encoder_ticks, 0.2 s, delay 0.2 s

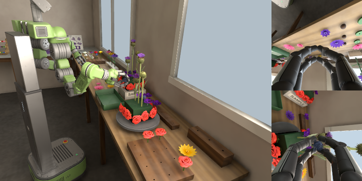R joints 94 11 50 74 120 -132 9, 280 -662 1150, 91 -10 -40, 37 -19 91, 4, tips 18 -8 146, 18 12 146, -18 8 146, -18 -7 146. L joints 30 -10 66 73 114 -162 -72, 506 270 1013, 34 -48 -81, 76 64 -5, 0, tips 19 8 146, 18 -5 146, -18 -6 146, -18 7 146. Torso joints 693. Base. Camera -406 -1426 1530, 66 64 -40, 71 -70 4
3117,2170,2617,2886,3408,548,2152,4,18,-8,146,18,12,146,-18,8,146,-18,-7,146,2386,1936,2800,2879,3347,199,1228,0,19,8,146,18,-5,146,-18,-6,146,-18,7,146,693,0,0,2048

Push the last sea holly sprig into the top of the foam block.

3125,2194,2459,2854,3321,710,1813,0,18,-2,143,18,1,142,-18,-3,141,-18,4,141,2386,1937,2799,2879,3346,200,1227,0,19,5,145,18,-1,144,-18,-3,145,-18,3,144,693,0,0,2048
